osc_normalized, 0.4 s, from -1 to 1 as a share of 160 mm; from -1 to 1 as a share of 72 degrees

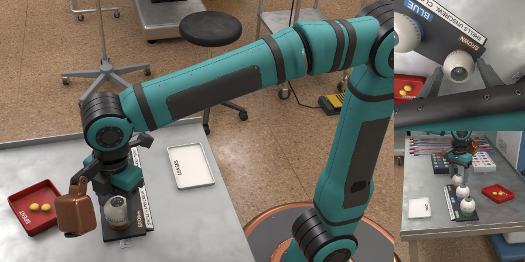R 565 -168 921, 0 0 -100, -40 91 0, 67. Camera 807 457 1655, -45 -64 -63, -82 57 1

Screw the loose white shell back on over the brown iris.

[0.000, 0.001, -0.004, -0.002, 0.000, 0.014, 0.12]
